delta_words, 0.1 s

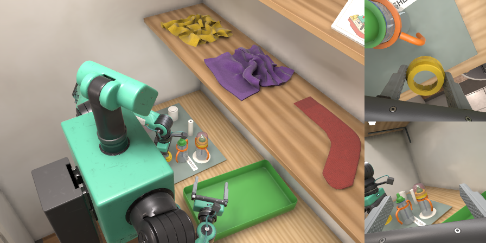R 100 1111 805, 16 -10 98, 98 14 -14, 107. L -95 1245 1059, 0 100 0, -21 0 -98, 57. Base. Camera 1339, -1 69 72, 100 1 0

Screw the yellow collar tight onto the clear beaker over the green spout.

R left 12 down 8 away 21 tipnear 1 tipright 1 close 6 L right 8 up 50 away 5 ccw 5 close 8 B500500500
